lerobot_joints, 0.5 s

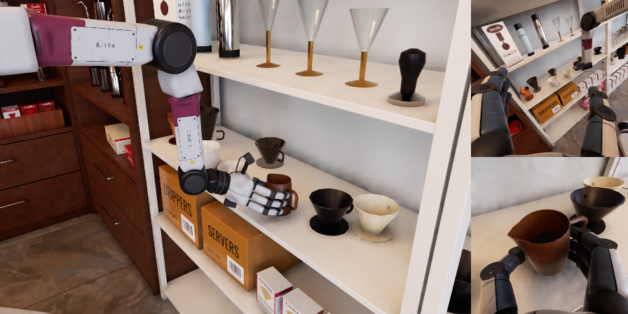R joints 89 39 4 84 29 66 85, 461 -674 44, 37 -85 -37, -92 -40 -1, 60, tips 0 -43 145, 23 33 147, 0 35 146, -23 36 146. L joints 143 19 -8 125 -94 76 80, 460 119 404, 30 -95 -8, -88 -24 -41, 126, tips 0 76 145, 23 -74 147, 0 -74 147, -23 -74 147. Torso joints 297. Camera -433 -729 535, 91 17 -39, 17 -99 -2
{"right_j1.pos": 89.0, "right_j2.pos": 39.0, "right_j3.pos": 4.5, "right_j4.pos": 84.3, "right_j5.pos": 29.3, "right_j6.pos": 65.7, "right_j7.pos": 84.5, "right_grip.pos": 47, "right_thumb_x.pos": 0.0, "right_thumb_y.pos": -42.7, "right_thumb_z.pos": 144.7, "right_index_x.pos": 23.0, "right_index_y.pos": 33.3, "right_index_z.pos": 146.5, "right_middle_x.pos": 0.0, "right_middle_y.pos": 34.7, "right_middle_z.pos": 146.4, "right_ring_x.pos": -23.0, "right_ring_y.pos": 36.1, "right_ring_z.pos": 146.3, "left_j1.pos": 142.7, "left_j2.pos": 19.0, "left_j3.pos": -7.9, "left_j4.pos": 125.5, "left_j5.pos": -94.0, "left_j6.pos": 76.2, "left_j7.pos": 80.0, "left_grip.pos": 100, "left_thumb_x.pos": 0.0, "left_thumb_y.pos": 75.8, "left_thumb_z.pos": 144.9, "left_index_x.pos": 23.0, "left_index_y.pos": -74.1, "left_index_z.pos": 146.5, "left_middle_x.pos": 0.0, "left_middle_y.pos": -74.1, "left_middle_z.pos": 146.5, "left_ring_x.pos": -23.0, "left_ring_y.pos": -74.1, "left_ring_z.pos": 146.5, "t1.pos": 296.8}

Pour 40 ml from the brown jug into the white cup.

{"right_j1.pos": 89.6, "right_j2.pos": 39.0, "right_j3.pos": 4.1, "right_j4.pos": 84.9, "right_j5.pos": 29.5, "right_j6.pos": 66.0, "right_j7.pos": 84.1, "right_grip.pos": 36, "right_thumb_x.pos": 0.0, "right_thumb_y.pos": -16.7, "right_thumb_z.pos": 139.7, "right_index_x.pos": 23.0, "right_index_y.pos": 20.1, "right_index_z.pos": 144.4, "right_middle_x.pos": 0.0, "right_middle_y.pos": 20.3, "right_middle_z.pos": 144.4, "right_ring_x.pos": -23.0, "right_ring_y.pos": 22.8, "right_ring_z.pos": 144.3, "left_j1.pos": 142.7, "left_j2.pos": 19.1, "left_j3.pos": -7.9, "left_j4.pos": 125.5, "left_j5.pos": -94.1, "left_j6.pos": 76.2, "left_j7.pos": 80.0, "left_grip.pos": 100, "left_thumb_x.pos": 0.0, "left_thumb_y.pos": 75.8, "left_thumb_z.pos": 144.9, "left_index_x.pos": 23.0, "left_index_y.pos": -74.1, "left_index_z.pos": 146.5, "left_middle_x.pos": 0.0, "left_middle_y.pos": -74.1, "left_middle_z.pos": 146.5, "left_ring_x.pos": -23.0, "left_ring_y.pos": -74.1, "left_ring_z.pos": 146.5, "t1.pos": 296.8}
